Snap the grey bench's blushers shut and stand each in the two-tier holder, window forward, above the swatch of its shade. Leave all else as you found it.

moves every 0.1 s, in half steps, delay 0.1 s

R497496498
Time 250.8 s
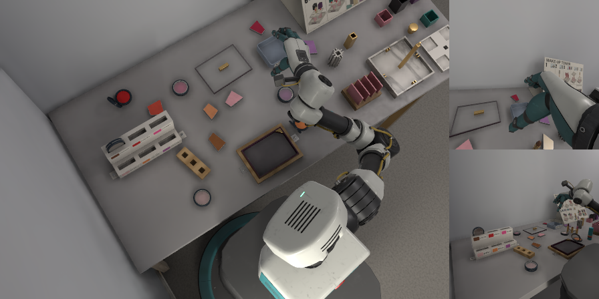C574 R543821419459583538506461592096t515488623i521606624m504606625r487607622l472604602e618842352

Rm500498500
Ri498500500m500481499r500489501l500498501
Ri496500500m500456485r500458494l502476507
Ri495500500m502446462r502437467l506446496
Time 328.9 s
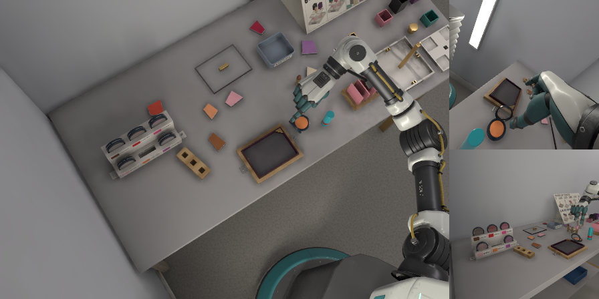C574 R566838380473591469429459442064t515493624i515600625m506543574r490541566l478539560e639812348

hold
hold
hold
hold
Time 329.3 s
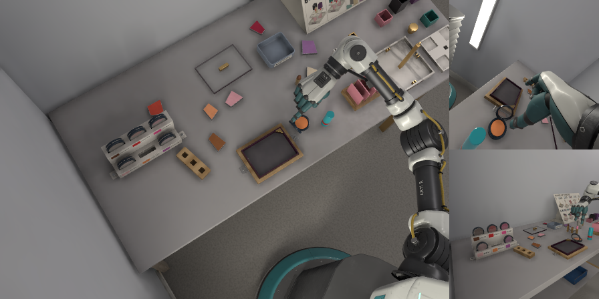C574 R565838380473591469429460442064t515493624i515600625m506543574r490541566l478539560e640812348

hold
hold
hold
R502524497500498500500
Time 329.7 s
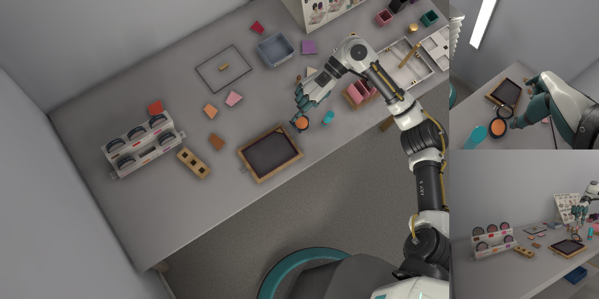C574 R566838380473591469429459442064t515493624i515600625m506543574r490540566l478539560e640812348

R505554496
R505574496500496500500
R506572499
R504570498502496501500
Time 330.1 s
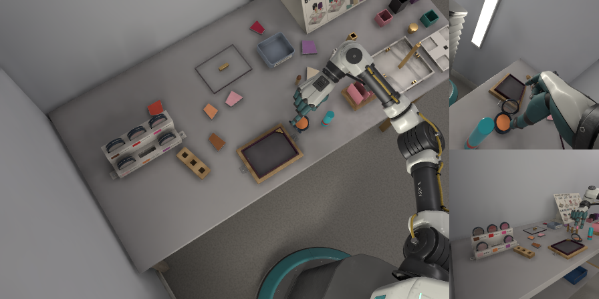C574 R566847380474591468430459441064t515493624i515600625m506543574r490540566l478539560e638816347

R505564496
R504544495
R502526497t500501500i500498500
R501510498t500506501i500494501m500500499r500500499l500500499
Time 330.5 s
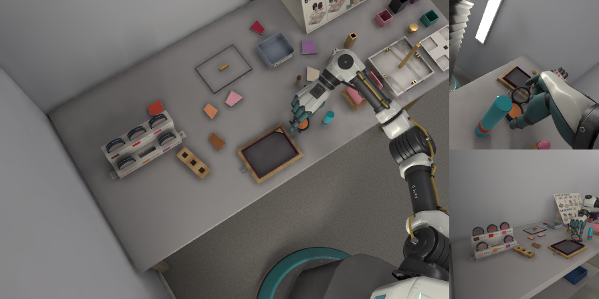C574 R567861381474591468431459440064t515493624i515600625m506543574r490540566l478539560e635822345

Rt500505500i500495500m500500501r500499500l501500500
R502502497t500505501i500497501m500501500r500499500
R502502497t500509501i500493501m500500497r500500498l500500498
R504502498t500513501i501488501r500500497l500500497
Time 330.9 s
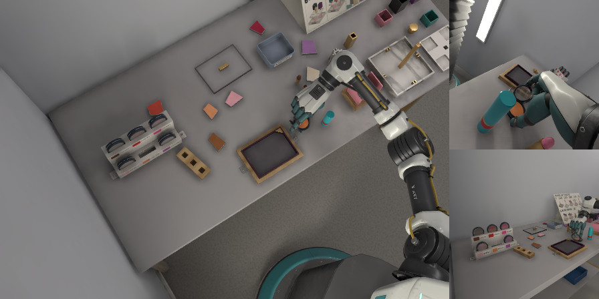C574 R567862381474591469431460440057t515497624i515595626m506543574r490540566l479539559e634823345

R503502500m500500497r500500497
R503504500t500506500i500496500m500500497r500500497l501501497
R504500501t500505500i500497500m500500497r500500497
R506500499498500503500t500505499i500496499m500500497r500500497l500501498
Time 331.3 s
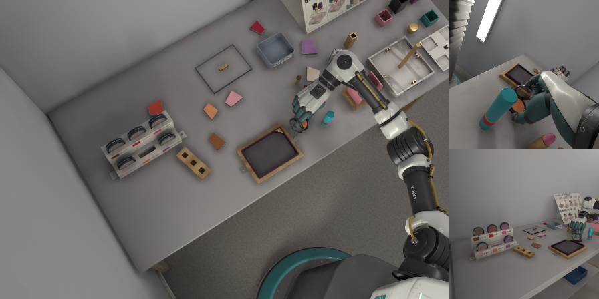C574 R568863382474591469431460440042t516508625i516585627m506544570r490540562l479539556e634823345

R507500501496500505500t500506499i500493499m500500497r500500497l500500498
R507498501496500505500t500508499i500492499m500500497l500500498
R506498502496500505500t500512499i500489499m500500497r500501498l500501498
R506496502496500505500t500507499i500494499l500501498
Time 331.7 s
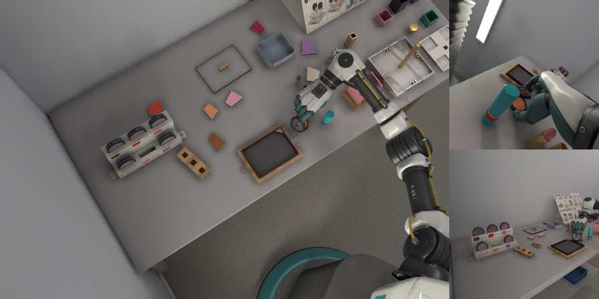C574 R569863382473590467432458440033t516513624i515580626m506544566r490540559l479540554e633823345

R507496501495500504500t500502500i500498500m500501498
R507496501496500505500t500497500i500503500m500500502r500500501l501499501
R507498501496500505500m500500506r500500504l501498503
R507498501496500505500t500497500i500503500m500499509r500500508l500499504
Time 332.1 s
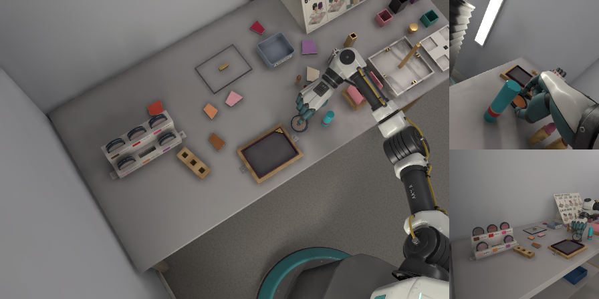C574 R570863383470588464433454442023t516521624i515573625m506544564r490541557l478541552e631822346

R506498499496500505500m500499507l500499504
Rt499498501m500500505
Rt499497501l500500502
Rl500500502
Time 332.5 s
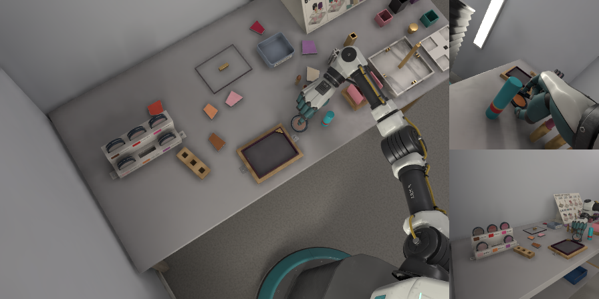C574 R571864384467586462435450443025t516520624i515576625m506543573r491540565l479539557e629822346

Rt499496501
Rt499495501l500500502
R502488494504494501500t499491500i500502500
R500472490513484500500
R500454487520476497500t499491500i499502500
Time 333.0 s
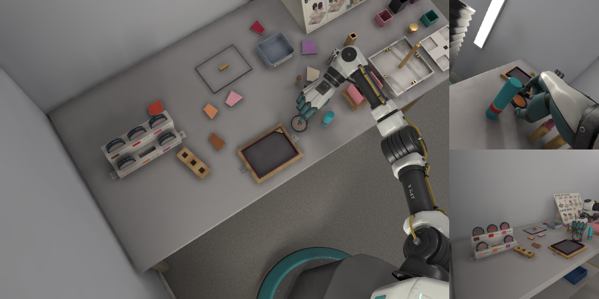C574 R571864384467586462435450443025t515520625i515576625m506544575r491541566l478539559e629822346

R502446484522472497500t500499500
R501450483523474500500t501502500i500501500
R496460479521476499500t501503500
R484478472518484496500
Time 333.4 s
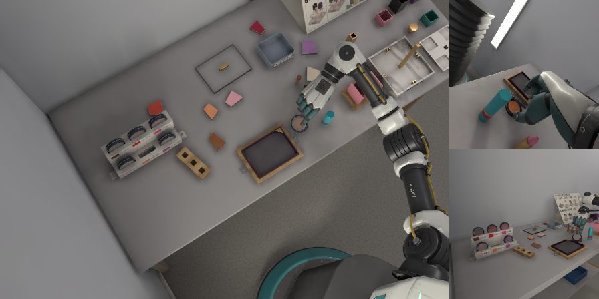C574 R571855382474592470447461425034t514512624i515579625m506544575r491541566l478539560e630820347

R467498462515492494500
R459512458513498493500t500501500
R465516463513500493500
R482520478515500494500
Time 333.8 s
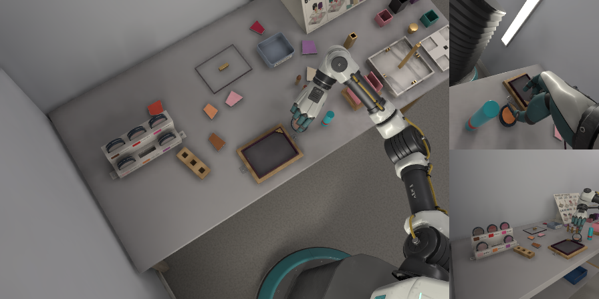C574 R565854376480596479452472417033t515514624i515579625m506544575r491541566l478539560e631822346

R501528496513500493500t501504500
R514532505511500493500t502508500
R515526507508500496500t503510500
R512520504507498498500t502511500
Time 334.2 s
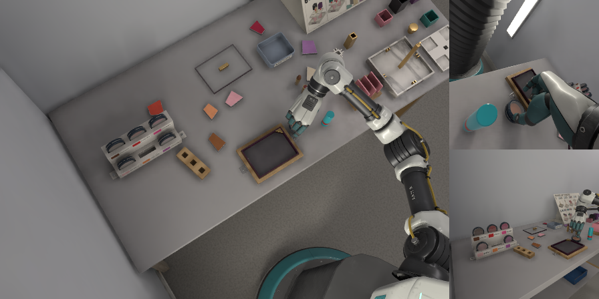C574 R564859376486598489450483415039t514508624i515579625m506544575r491541566l478539560e632825344

R506520499t502510499
R502522497500500500500t502510499
R501524496
R499526494
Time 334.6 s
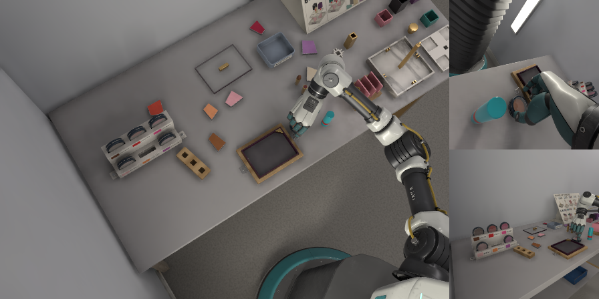C574 R566863377487599493451488414034t514512624i515579625m506544575r491541566l478539560e633826344

R498524493t503509500
R498524493
Rt504508501
R495512494
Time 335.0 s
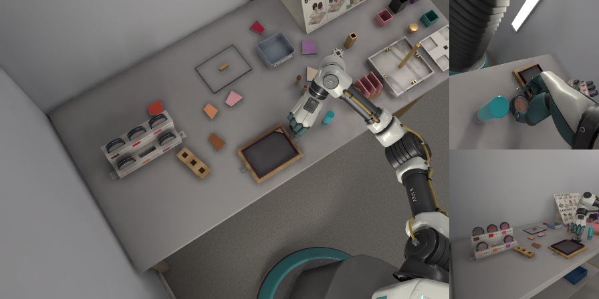C574 R566863377487599495450489414033t513514623i515579625m506544575r491541566l478539560e633826344

R494488495t505508501
R494470498
R496456495
R499460494494506498500t501498500i500509500
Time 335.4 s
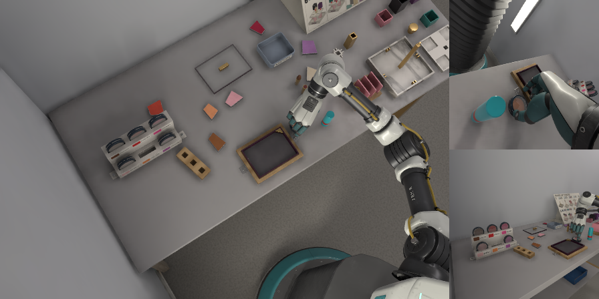C574 R566862377488599494450488414033t516514625i515579625m506544575r491541566l478539560e632825344

R501476498493516492500t501493500
R501488508491524485500t499489500
R500494513491528483500t497492500
R497494513491530483500t497495499
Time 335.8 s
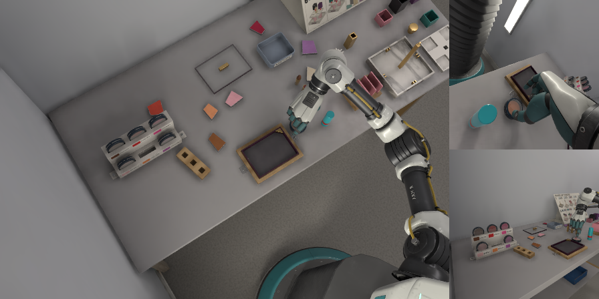C574 R566856378492599490442487420040t518511625i515588625m506544575r491541566l478539560e632823345

R499492512491532483500
R499492512491532483500
R499492512489532481500t500499500
R499494512488532483500
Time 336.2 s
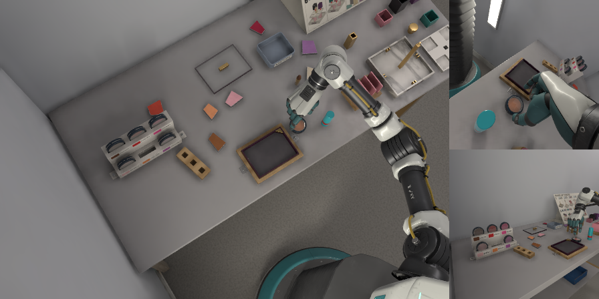C574 R565856381501599483425490435045t515506624i515588625m506544575r491541566l478539560e629823346

R499494512489532484500
R500494513489530484500
R499492512489530484500
R501494508491524485500
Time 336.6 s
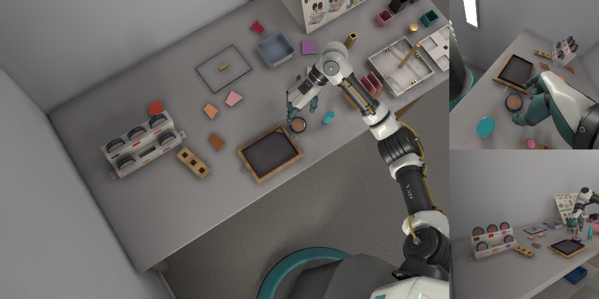C574 R565855384508596474411495454046t515505624i515588625m506544575r491541566l478539560e627823346

R501494506495518491500
R502496501496510495500
hold
hold
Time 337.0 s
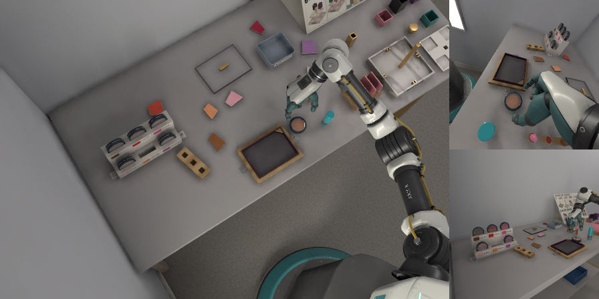C574 R565854385511594468406500467046t515505624i515588625m506544575r491541566l478539560e625823346

R501504493502512501500
R503512490502524501500
R505518486500532500500
R504520485500534500500
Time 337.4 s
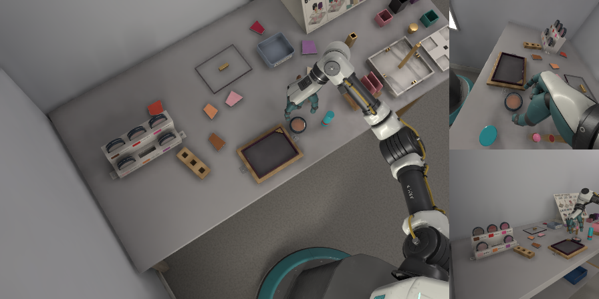C574 R565856385509594467403500475046t515505624i515588625m506544575r491541566l478539560e631823346

R501522486500534500500
R501520486500534500500
R501520488502528501500
R501522488502522501500
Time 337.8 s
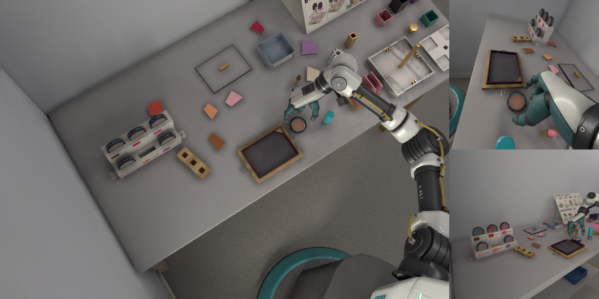C574 R565861382501594466400500498046t515505624i515588625m506544575r491541566l478539560e645819345

R502522491500512500500
R501518493500506500500
R501514496
R501508496
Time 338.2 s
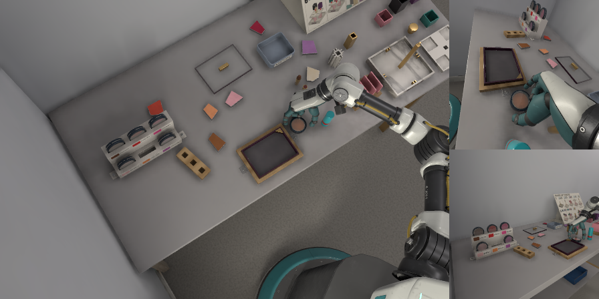C574 R565866381498594466400500508046t515505624i515588625m506544575r491541566l478539560e650816344

R501502496
hold
hold
Rt500511500i500494500
hold
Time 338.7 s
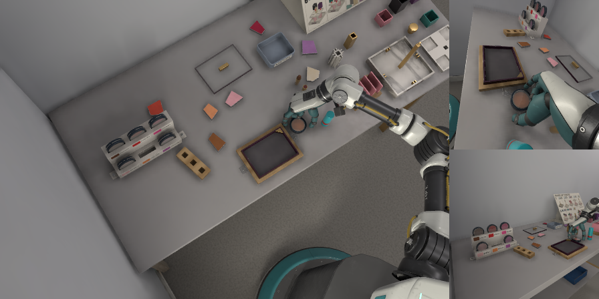C574 R565867381498594466400500509046t515505624i515588625m506544575r491541566l478539560e650817344

Ri500494500
Rt499504500i500494500
R500500497t499503500
Ri500496500
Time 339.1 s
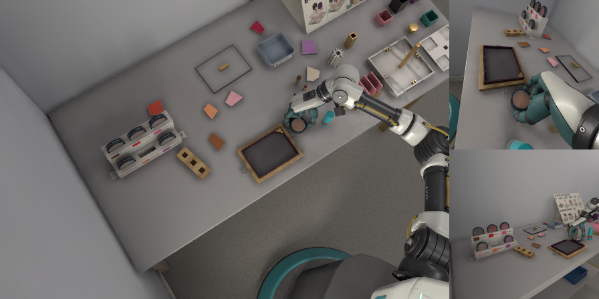C574 R565867381498594466400500509035t516513624i515582625m506544575r491541566l478539560e650817344

Rt499505500i500494500m500500499
Rt501522497i502479497m500500497r500500498l501500498
Rt502537490i504465490r499500497
Rt503540488i505463488m500500497l501500497
Rt502536490i504466489m500500497r500500497
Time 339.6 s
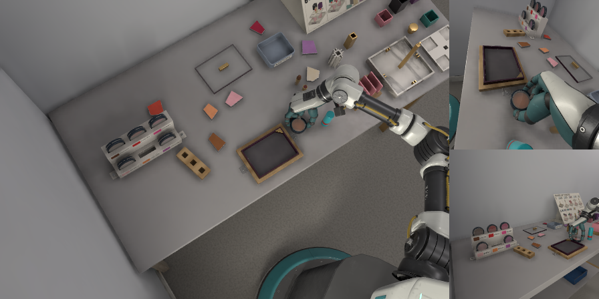C574 R565867381497594466400500509031t516515624i516578625m506544572r490541563l479539558e650817344

Rt501529493i501471492m500500497r500500497l501500497
Rt501524495i498475494m500500497
Rt501518497i500482497m500500497r500500497l500500498
Rt501513498i500487498m500500497l500500498
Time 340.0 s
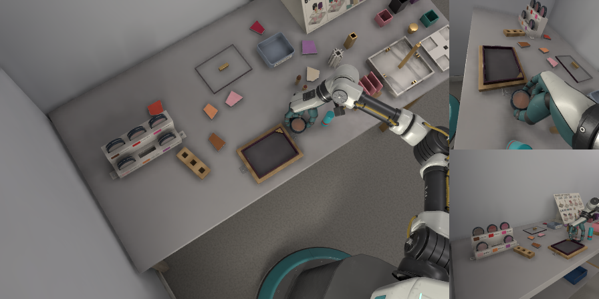C574 R565867381497594466400500509031t515515624i515578625m506544568r490540560l479539555e650817344

R501498498t501509499i500491499m500500497r500501497l500500498
R498480496502500501500t501506500i500493500l500501498
R489460494503500502500t501507499i501492499m500501499r500502499l500501499
R465448486511500509500t501512499i501488499l500501500
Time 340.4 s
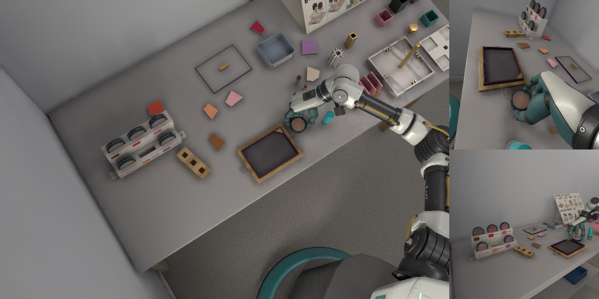C574 R565865381497594467400500508033t516514624i514579626m506544565r490541557l479540552e650816344

R442450478520502513500t501515498i502486498m500501499r499501499l500501500
R419458470528502516500t501518497i502484497l500501499
R404464467532500517500t501517498m500500499r500501499l500501499
R396470465532500517500t501516498i501485498m500500499r500501499
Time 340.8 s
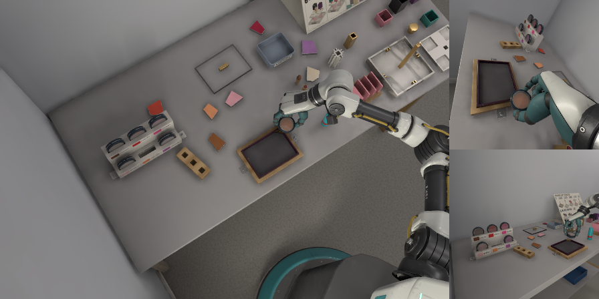C574 R552857377488597481401490508032t516514624i515578625m506545564r490542556l478541552e650816344

R391472464533500516500
R392476467534498511500
R390478466535496510500t501514498i502486498
R391480464535496507500i502487498
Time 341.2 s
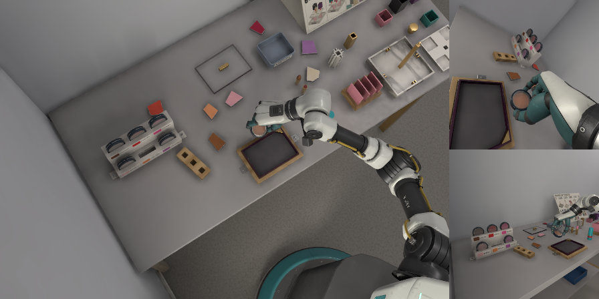C574 R529852372479598503402479503032t516514624i515578625m506545563r490543556l478542551e630839336

R391482464535494507500t500513498
R393484465535492504500i501487498
R393486465536490503500t500514498i501486498
R394486464537488501500t501516498i501485498
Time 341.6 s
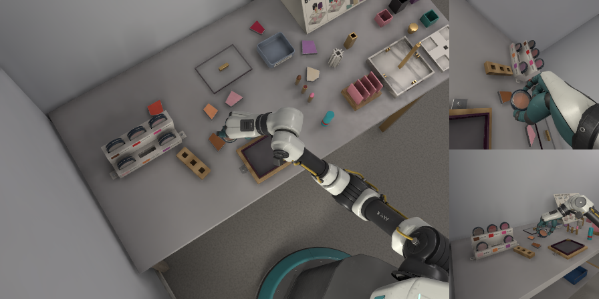C574 R510849367475594522403476495032t516514624i515578625m506545563r490543556l478542551e599850319

R394488464537486501500
R397490466537484501500
R400492469537484498500t501515498
R405494469537484498500
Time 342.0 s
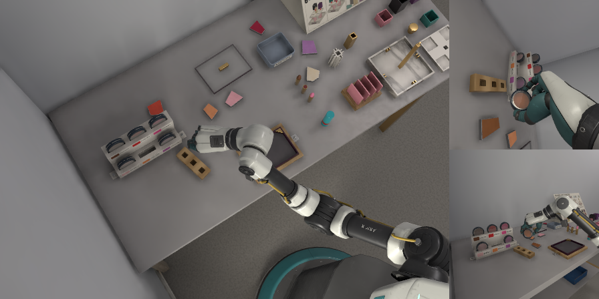C574 R485847360471585545405479478032t516514624i515578625m506545563r490543556l478542551e577848304

R409496470537482501500
R415498472537482501500t500514498i501486498
R420500473536482500500
R421502474534482501500
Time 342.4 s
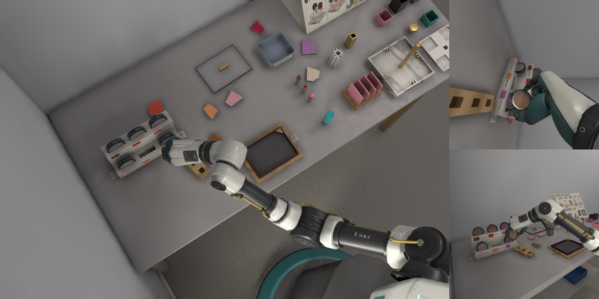C574 R466846356466571561408488462032t516514624i515578625m506545563r490543556l478542551e565841294

R426506478534482501500
R435510485530484503500t501513498i502487498
R445512496523488503500
R464514505514492501500t501513499
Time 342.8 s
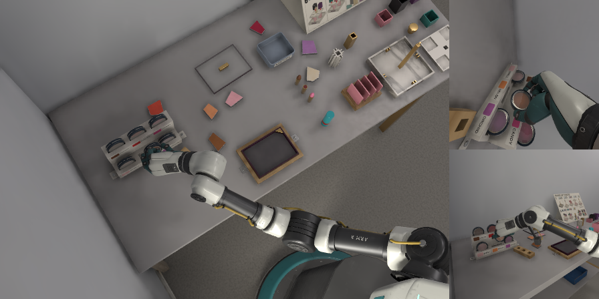C574 R451848353457557571414498450032t516514624i515578625m506545563r490543556l478542551e558834290

R483510509507496501500t501515498i501486498
R495506506t501517498i501484498
hold
hold
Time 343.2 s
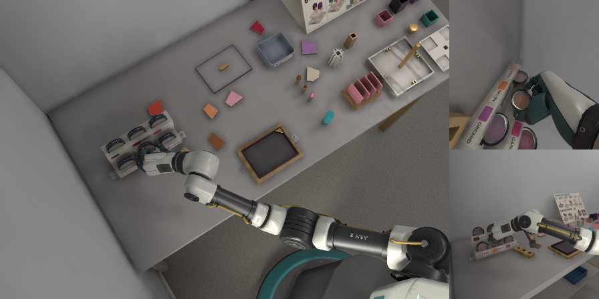C574 R447850354456553572415500447032t516514624i515578625m506545563r490543556l478542551e555830292

Rt501515498i502485497
Rt500513499i501486498
R501500498t500512499i501488498
R501506498t500513498i501487498
R500510500t501515498
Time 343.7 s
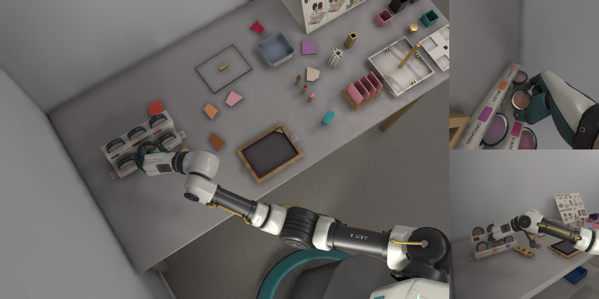C574 R447850354456553572415500447033t516514625i515578625m506545563r490543556l478542551e555830292

R500508500i502486498
R500504500
R498504503
R496504505t501516498i501485498
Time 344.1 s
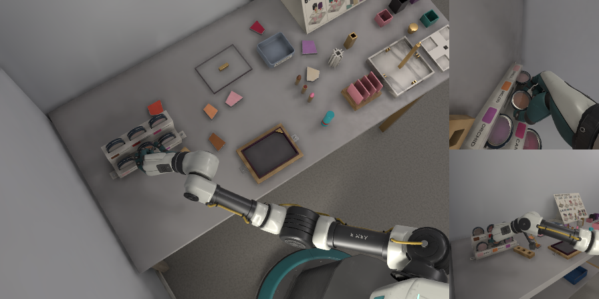C574 R447852355456553572415500447032t516514624i515578625m506545563r490543556l478542551e555830293

R498502506
R498502506500498500500t501517498
R498500506t501516498
R499502502503500502500t501515498
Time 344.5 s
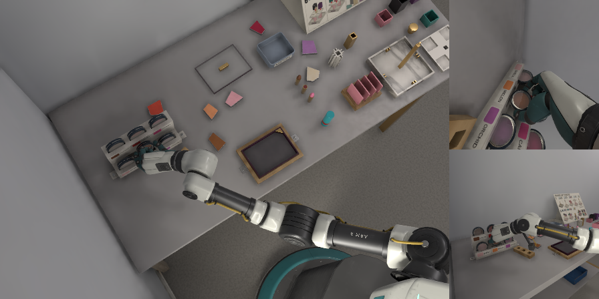C574 R446854356455553572415500447032t516514625i515578625m506545563r490543556l478542551e555828294

R501506496508500506500t500514498i501486498
R505510491515500509500t500513498
R507512488520500513500i501487498
R508514486520500513500
